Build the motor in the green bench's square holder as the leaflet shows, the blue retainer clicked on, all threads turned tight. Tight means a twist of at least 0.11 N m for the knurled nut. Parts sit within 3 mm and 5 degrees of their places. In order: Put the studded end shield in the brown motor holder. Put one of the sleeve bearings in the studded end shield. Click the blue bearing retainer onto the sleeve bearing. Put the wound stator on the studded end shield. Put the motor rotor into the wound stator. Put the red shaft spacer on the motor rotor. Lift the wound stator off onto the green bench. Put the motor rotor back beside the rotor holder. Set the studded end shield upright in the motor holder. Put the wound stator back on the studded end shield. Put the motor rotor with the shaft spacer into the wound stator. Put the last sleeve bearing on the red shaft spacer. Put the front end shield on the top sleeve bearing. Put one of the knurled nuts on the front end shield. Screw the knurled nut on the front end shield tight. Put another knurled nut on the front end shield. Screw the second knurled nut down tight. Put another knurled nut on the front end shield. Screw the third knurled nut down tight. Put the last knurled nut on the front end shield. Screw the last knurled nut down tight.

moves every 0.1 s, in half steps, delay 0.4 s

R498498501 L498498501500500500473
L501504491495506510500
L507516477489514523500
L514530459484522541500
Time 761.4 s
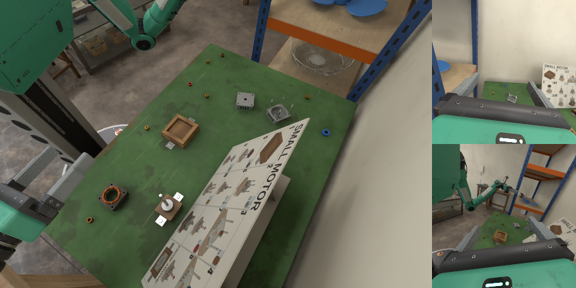C560 R440582297538508592585458468110e332611240 L527577422576506435435501424110e424643465

L517542446482528559500
L520548434488526572500e582464498
L522554429502522580500e593456494
L525560426516512579500e600446489
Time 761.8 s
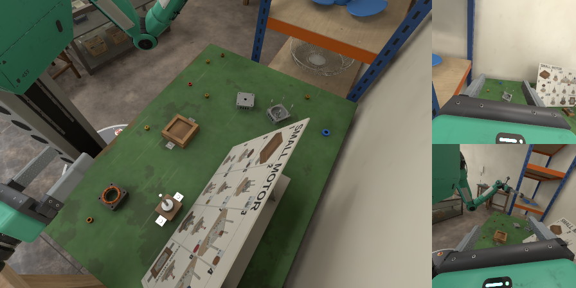C560 R440582296538508592585458468110e332611240 L529581417568513428429486431083e429642465

L526562428530500576500e601438480
L529564431542484568500e597438469
L531562437552470559500e590438455
L534558440557456542500e583432465
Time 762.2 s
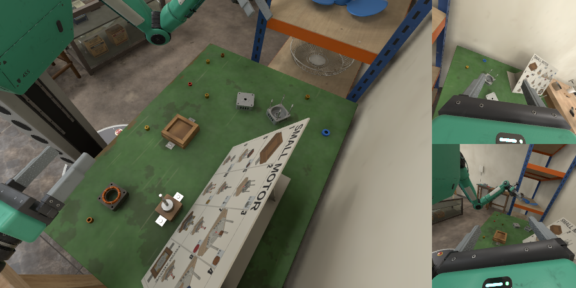C560 R440582296538508592585458468110e332611240 L535594400537549421442446439083e447633464

L536550443558446527500e581416485
L534548450556438510500e576410495
L534544457553434495500e572408482
L533542461548434479500e564414465
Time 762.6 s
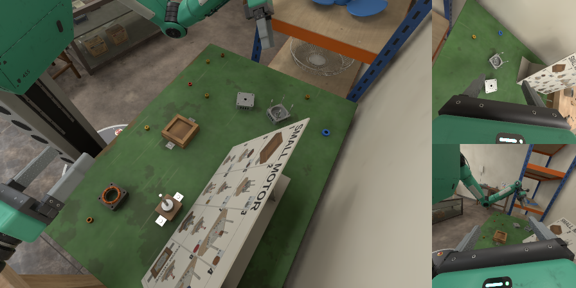C560 R440582296538508592585458468110e332611240 L541605387527581448475454415083e465620456

L534538463543434471500e556418447
L530540463531446473500e544432436
L524546460518466479500e530450439
L515548470509484489500e517468458
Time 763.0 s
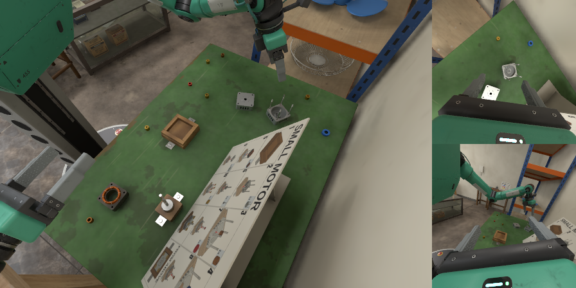C560 R440582296538508592585458468110e332611240 L548615378541591499519490402083e480601452

R498498505 L507542483e510478480
L502528495e504488494
Le502494499
hold
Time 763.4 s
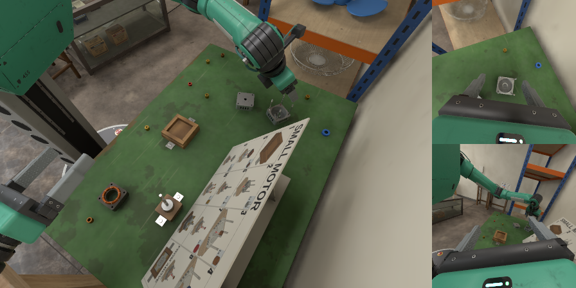C560 R440582296538508592585458468110e332611240 L554625370551582526545500411083e487590441

hold
hold
hold
hold
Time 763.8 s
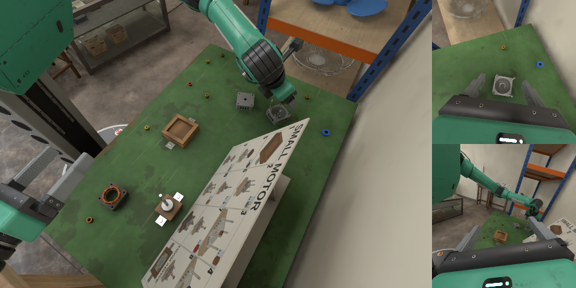C560 R440582296538508592585458468110e332611240 L554628369551582526545500411083e488588440

L497498503
hold
L498498505
hold
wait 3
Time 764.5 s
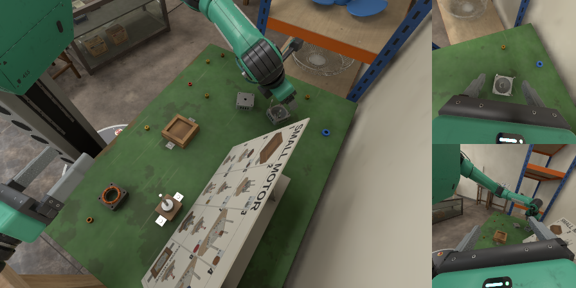C560 R440582296538508592585458468110e332611240 L554628369551582526545500411083e488588441

hold
L496514495501500497500e502496493
L496532489501502497500e504490488
L497546491e503490490
L497552499e502496493
L497552503e498506494
L499546503e496514493
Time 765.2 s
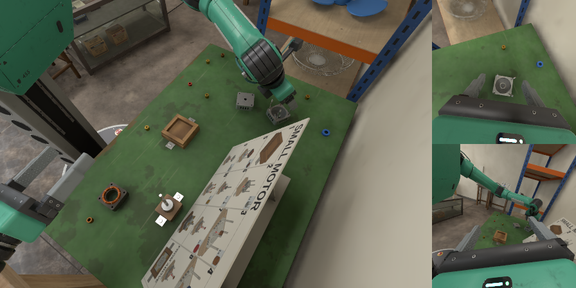C560 R440582296538508592585458468110e332611240 L554631368552581526545500411083e488588440

L498534501e495514491
L498524501
L498512501
hold
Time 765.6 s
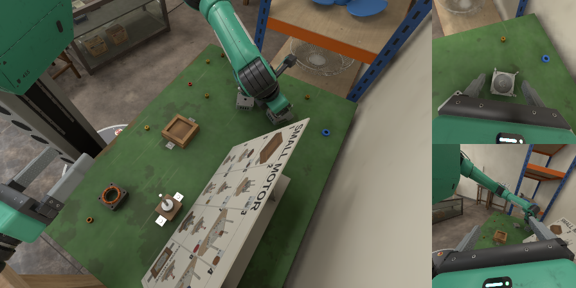C560 R440582296538508592585458468110e332611240 L554643367552581526544500410083e488588439

hold
L499498503499500498460
L499498503499500498460
L499498503500500500460
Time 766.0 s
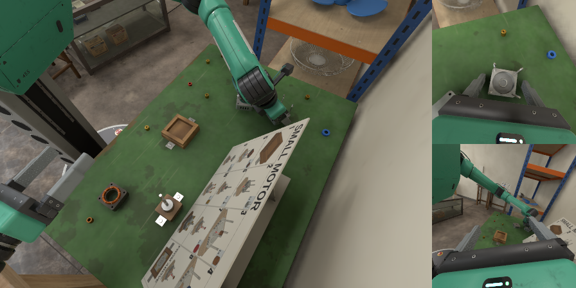C560 R440582296538508592585458468110e331611240 L554646367552581526544500410083e487590438

L499498503500500500460
L499498503500500500490
L499498503500500500490
L499498503500500500490
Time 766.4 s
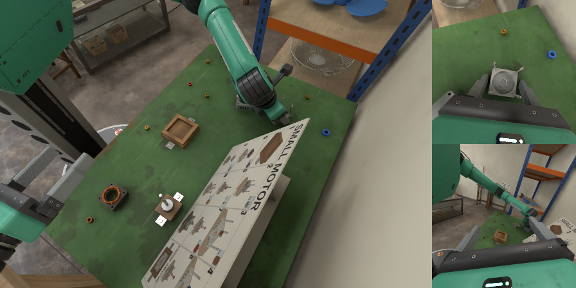C560 R440582296538508592585458468110e331611240 L554646367553581526544500410058e487590438

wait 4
L492478503500504500500
L483460499500510500500
L459454491500520500500
L433462483500528500500
L415470480500534500500
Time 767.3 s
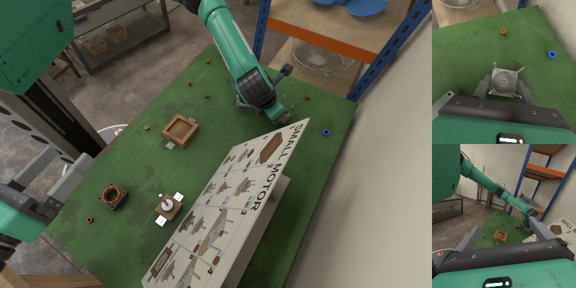C560 R440582296538508592585458468110e332611240 L554646367553581526544500410058e487589439

L408476478500536500500
L404484478501538502500
L404486478501538502500
L403486476500538500500
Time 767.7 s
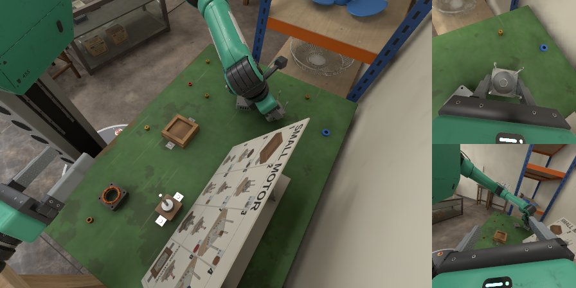C560 R440582296538508592585458468110e331611240 L544638365556581517529500404058e488587447

L401486477500538500500e498498518
L401488477500538500500e500494513
L401488477501538502500
L401486477501538502500
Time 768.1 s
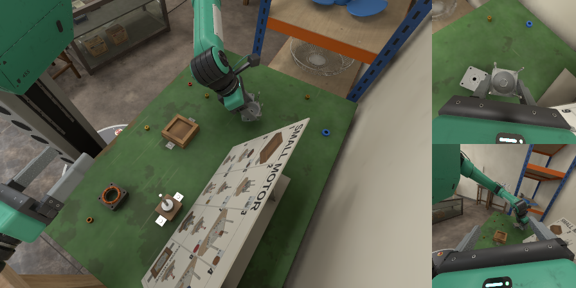C560 R440582296538508592585458468110e332611240 L524635360559581502503501400058e487587453

L399486477501538502500
L399490477500538500500
L401494477500536500500e502502489
L409504480500528500500e500510481
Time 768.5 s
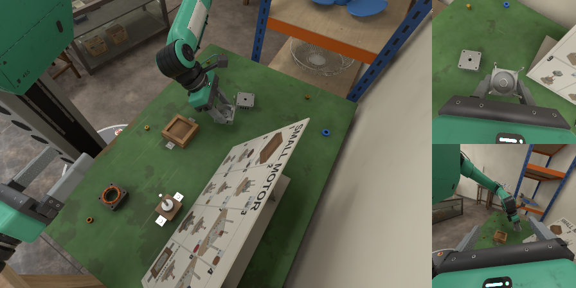C560 R440582296538508592585458468110e332611240 L504632355557581486475501403058e486587455

L423514484498518501500e497518478
L449524492
L474526498
L492518501
